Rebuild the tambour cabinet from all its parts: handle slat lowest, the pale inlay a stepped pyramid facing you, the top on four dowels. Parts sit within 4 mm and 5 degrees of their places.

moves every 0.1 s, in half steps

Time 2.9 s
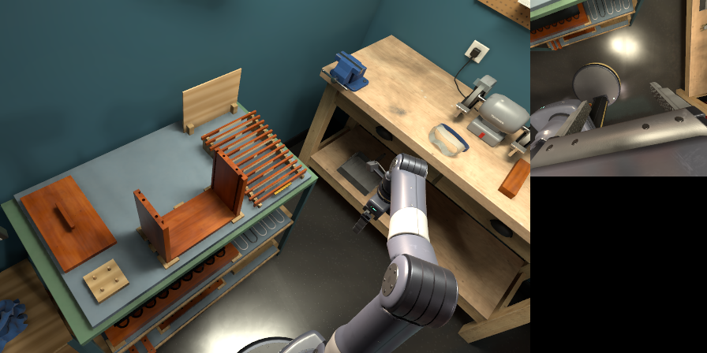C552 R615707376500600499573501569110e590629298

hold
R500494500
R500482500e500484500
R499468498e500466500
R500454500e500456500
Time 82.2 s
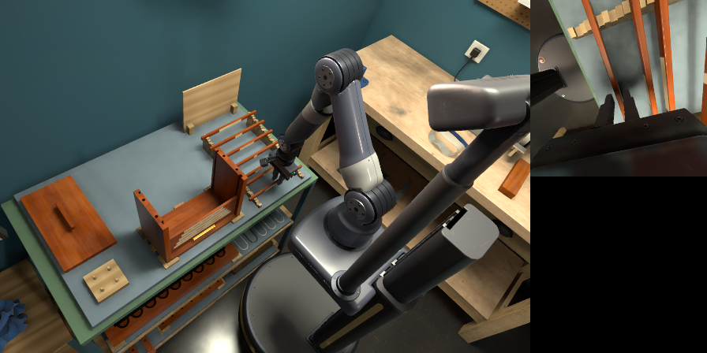C552 R563771448500600499434501575018e574630435

R502518499
hold
hold
R502498499500500500482
hold
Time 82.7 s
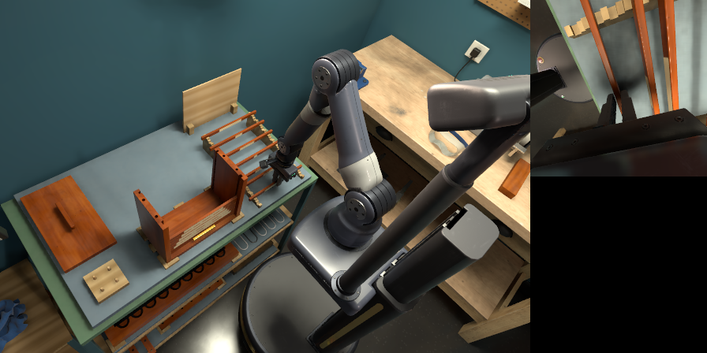C552 R563773448500600500434501575009e572632437

hold
hold
hold
hold
R500476500
R500454500
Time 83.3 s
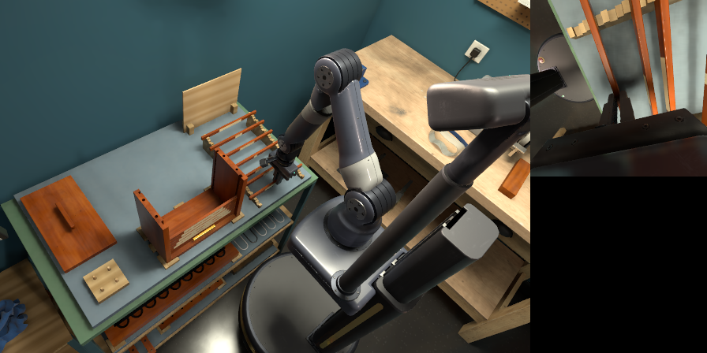C552 R563770448500600500434500575008e573630435

R501438497
R501428497
R498412496
R497398495
R497394493
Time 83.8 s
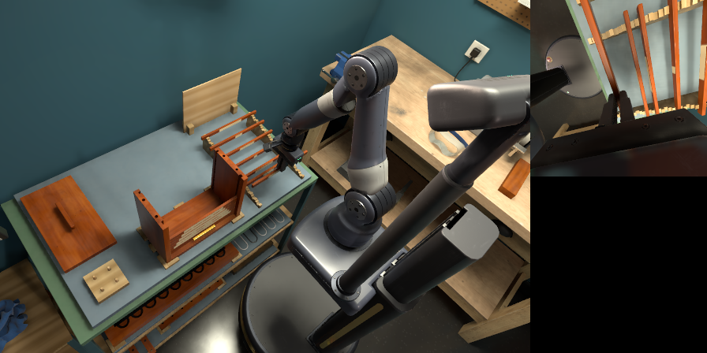C552 R563750447500600500433500575008e586615420

R495392494
R491392491
R485394487
R473400475
R460410464
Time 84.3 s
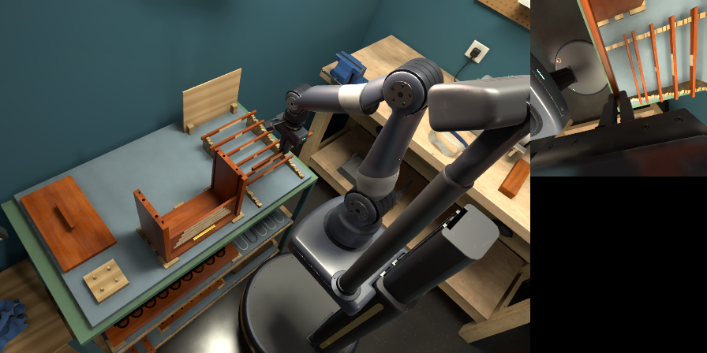C552 R558719443500600500434500575008e601606399

R447428450
R436446440
R426466433500500500500
R422484429
R420496425499500498500
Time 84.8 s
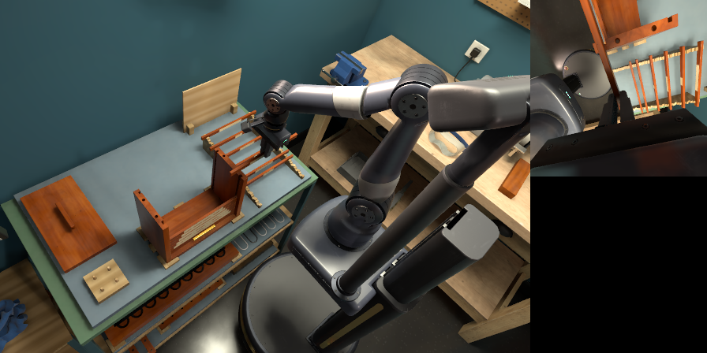C552 R539708426501600501434500575008e603605392

R421504427
R421508427
R420508425
R420506425500500500500
R421506427
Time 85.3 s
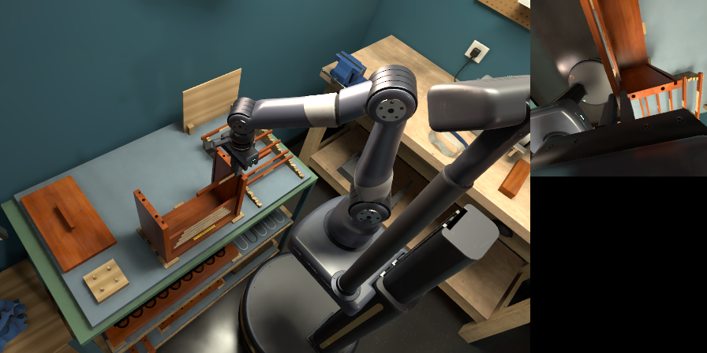C552 R518709406503600502434501575008e589608391

R422510429
R427512431
R442512444500500500500
R457514461
R470518474
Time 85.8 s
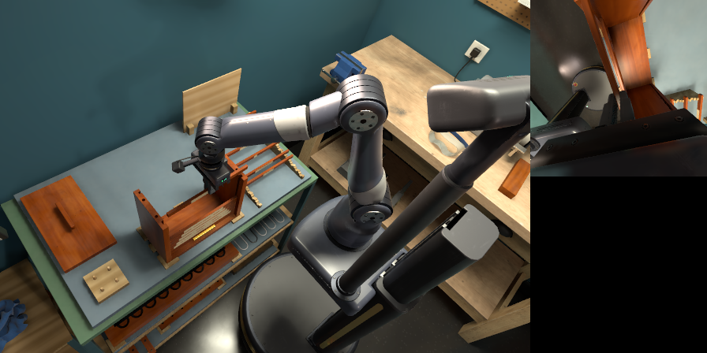C552 R501713392503600502434501575008e574613388

R481520483
R491512491
hold
R503500501
hold
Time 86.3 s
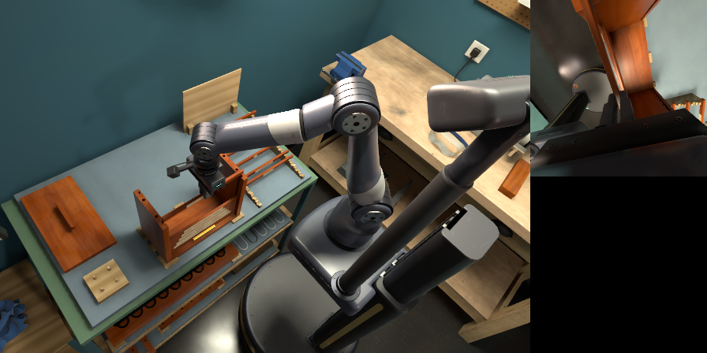C552 R499715390503600502434501575008e571615387

hold
hold
R503498501
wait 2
R503504501
R503512501
R500516500
R499516498
